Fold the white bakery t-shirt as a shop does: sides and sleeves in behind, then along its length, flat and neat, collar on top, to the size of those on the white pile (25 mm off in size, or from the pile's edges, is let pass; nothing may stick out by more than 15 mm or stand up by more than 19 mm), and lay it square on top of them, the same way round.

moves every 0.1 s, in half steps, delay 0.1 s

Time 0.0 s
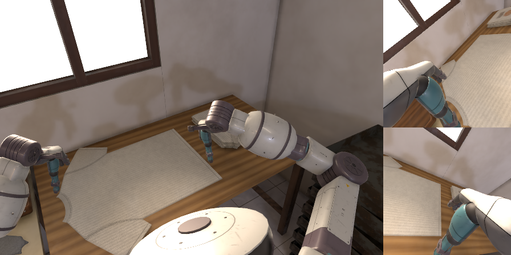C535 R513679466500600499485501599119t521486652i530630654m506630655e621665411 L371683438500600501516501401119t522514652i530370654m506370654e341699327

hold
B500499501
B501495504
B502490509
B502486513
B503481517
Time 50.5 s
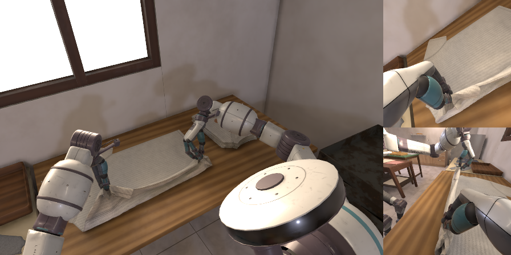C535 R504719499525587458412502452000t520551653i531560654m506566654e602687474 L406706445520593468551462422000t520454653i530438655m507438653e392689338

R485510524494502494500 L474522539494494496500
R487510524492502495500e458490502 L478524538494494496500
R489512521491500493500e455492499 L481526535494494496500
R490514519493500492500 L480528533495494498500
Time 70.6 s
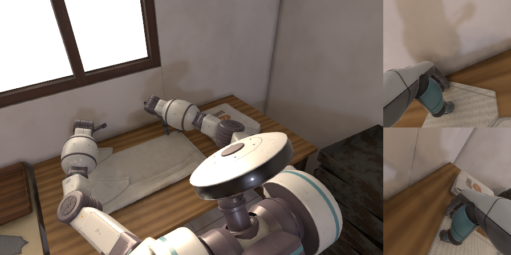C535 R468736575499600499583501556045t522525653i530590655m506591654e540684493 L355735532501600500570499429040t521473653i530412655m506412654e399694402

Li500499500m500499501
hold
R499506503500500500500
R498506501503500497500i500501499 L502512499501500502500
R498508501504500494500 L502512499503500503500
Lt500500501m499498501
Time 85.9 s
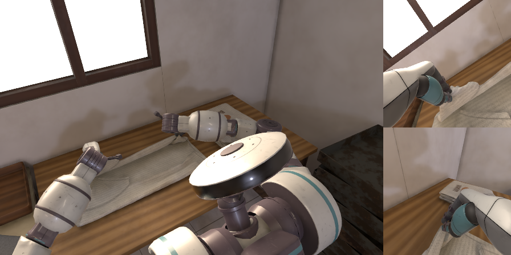C535 R479722548477590537571490569000t521544654i531561654m506561653e585690500 L390707476481592534544539419000t522451654i530435656m508439655e373698332

R511510483509496501500 L521522463507506502500
R509510484508496504500 L519522463505506502500
R509512484508498504500 L519524465505506502500
R510514486507498502500 L518526468505504502500e503496454
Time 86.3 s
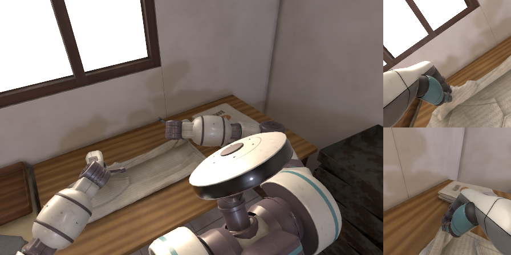C535 R481724544474587542570487570000t521544654i531561654m506561653e589693499 L394711468481590539540544419000t522450654i530435656m508439655e373699321

R508514487507496502500 L517528470505504502500
R506512487507496502500 L516526473505504502500
R506514487507498502500 L513530476505504502500
R507514491507498502500 L511528479505506502500
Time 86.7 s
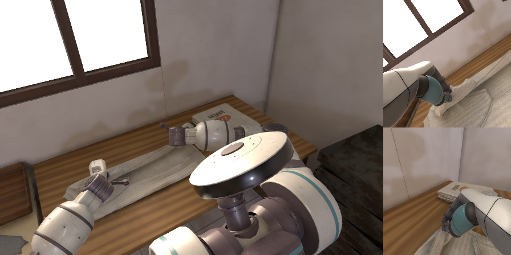C535 R482726542472585546568484571000t521544654i531561654m506561653e592694498 L397717463480588543537547420000t522450654i530435656m508439655e374699314

R505514492505498502500e515502499 L510526481505504502500
R505512492505498502500 L511524483504504501500
R504510492507498502500 L509526484504504501500
R504512492 L504524488504504501500
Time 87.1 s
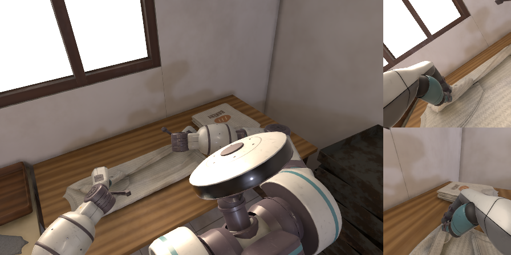C535 R484729540470582550567481572000t521544654i531560654m506561653e595695498 L400723459480586547533551421000t522450654i530435656m508439655e375700306

R501508497503500501500 L504514492503502501500
L501504497
hold
hold
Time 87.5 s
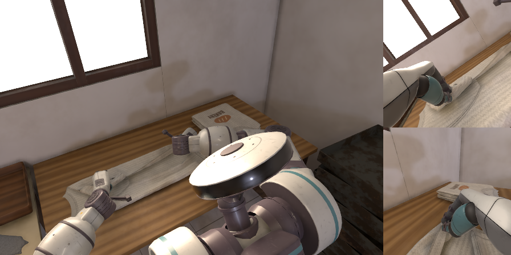C535 R484730540470581550567481571000t521544654i531560654m506561653e595696497 L400725458480585548532552421000t522450654i530435656m508439655e376700304

hold
hold
L500502500
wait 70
R496494508497500499500 L496490508497498499500
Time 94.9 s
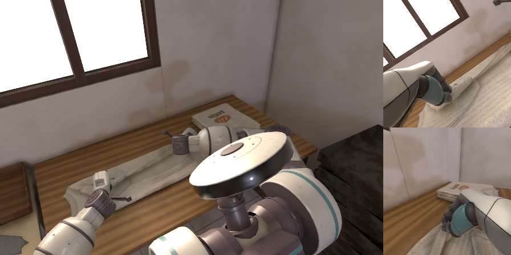C535 R484730540470581550567481571000t521544654i531560654m506561653e595696497 L400725458480585548532552421000t522450654i530435656m508439655e376700304

R492488518495502498500 L491478516
R487484524490504497500 L485470524495498498500e493492532
R486484526488504496500 L481466530492496496500e490488542
R484482531488506496500 L479464535492496496500
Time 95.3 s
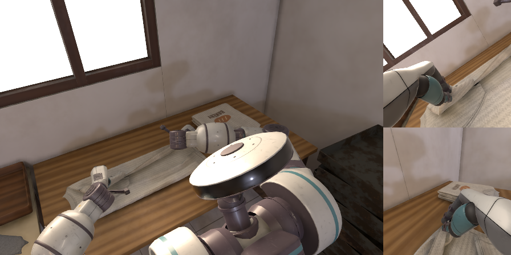C535 R482727544473585546569484571000t521544654i531560654m506561653e591694498 L398719463481588544535548420000t522450654i530435656m508439655e374699311

R483484534488506496500e466482506 L478466540492496496500
R481488537488506496500e466482506 L476468540492496496500
R482488538488506496500e465484504 L475470543492494496500
R483494534488504496500e465490502 L477474542492496496500
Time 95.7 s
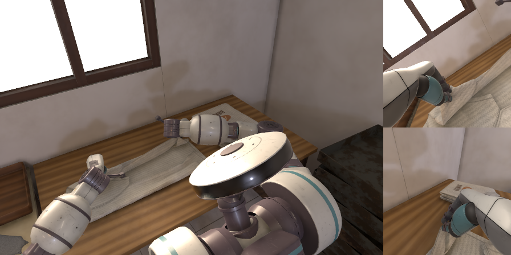C535 R478725552477590538571489569000t521544654i531561654m506561653e583691499 L392712471482591538540542418000t522450654i530435656m508439655e373699323

R484496533490504497500e465492502 L478480540493496498500
R486500526491504499500e471494502 L480486533494496500500
R489500521493504498500 L484490525496498499500
R496502506500502500500 L494498506
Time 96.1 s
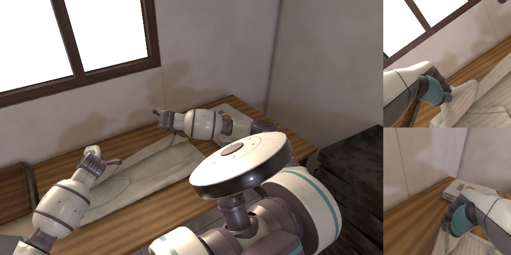C535 R475724557480592533573492568000t521544654i531561654m506561653e578690500 L388709478483593534542538417000t522450654i530435656m508439655e373698331

R505504492505498502500 L507510489503502501500
R511504483508496504500 L513516478505502502500
R512506481510496503500 L516518473507504502500
R512510481510496503500 L515524471505504502500
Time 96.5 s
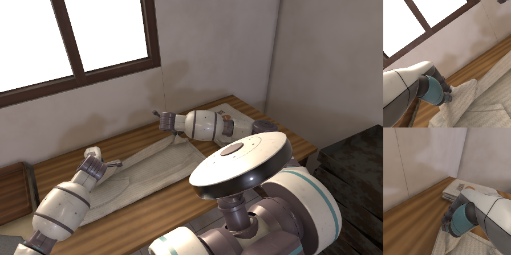C535 R476725555478591535573491568000t521544654i531561654m506561653e579690500 L390711476482592536540540418000t522450654i530435656m508439655e373699329

R512512481510496503500 L517530470505504502500
R512514481510496503500 L517532470505504502500
R512514481512496504500e525506497 L517532470507504502500
R511512483512496504500 L516534473507506502500
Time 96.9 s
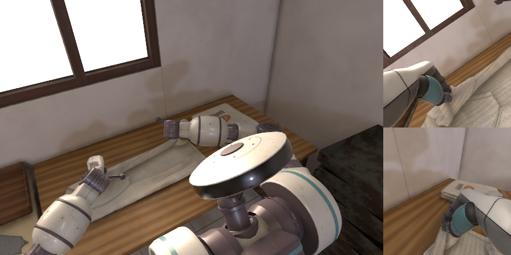C535 R479728551474587543570486570000t521544654i531560654m506561653e587693499 L394718469482589541537545418000t522450654i530435656m508439655e374701318

R509512484510496505500 L513534476505506502500
R508516487508496504500 L511534479505504502500
R509514488508498504500 L510532481505504502500
R505512490507498502500 L510526486
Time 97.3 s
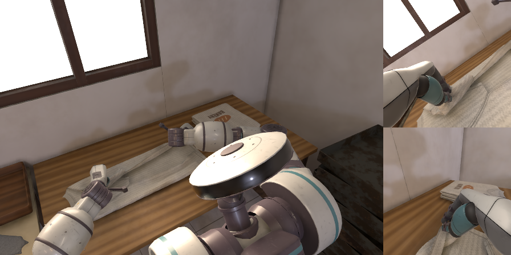C535 R481731548471583548569483570000t521544654i531560654m506561653e591696498 L397726464482587545532549419000t522450654i530435656m508439655e375702310

R504510492507498502500 L506520487503502501500
L502514493
hold
hold
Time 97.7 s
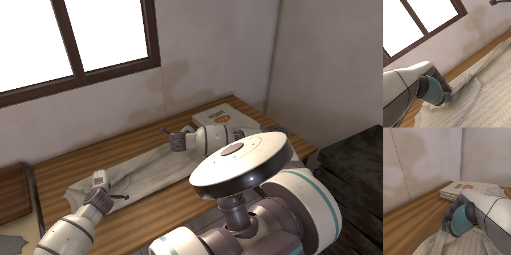C535 R481732547469581550569482570000t521544654i531560654m506561653e592697498 L398728462482587547531550419000t521450654i530435656m508439655e376703308

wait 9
Ri497479490
Rt503525490i498488495m500499498 Lt503475489i499515493m499503496
Rt501499498i499512501m499518501 Lt501503498i500492500m498483500
Rt500476500i499529501m499533502 Lt500524500i500472500m498470501
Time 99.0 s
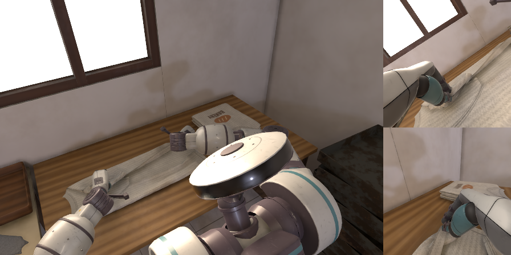C535 R481732547470581550569482570000t521545653i531563655m506565653e592697498 L398728463482587546531550419000t521450653i529433656m506436654e376703308

Rt500470500i499534500m500528501 Lt500533500i500473500m499464502
Rt500473501m500517500 Lt500532500i500480499m500476500
Rt500489500i500514499m500510500 Lt500515499i500488499m500490499
Li500494499
